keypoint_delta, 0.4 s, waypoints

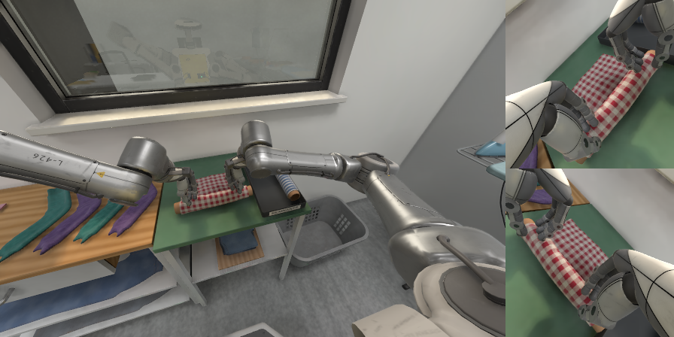R -57 441 422, 6 98 -19, -61 19 77, 16, tips 16 35 134, 25 67 136, 7 67 135, -11 68 132. L -209 441 371, 6 98 -19, -4 -19 -98, 16, tips 16 -35 134, 25 -67 136, 6 -67 136, -11 -68 132. Base. Camera 511, 0 64 77, 100 0 0

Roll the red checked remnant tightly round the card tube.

R498514504501499499501500499t500500500i500500500m500500500r500500500 L498514504502501503501499494t500500500i500499500m500500500r500501500 B500500500
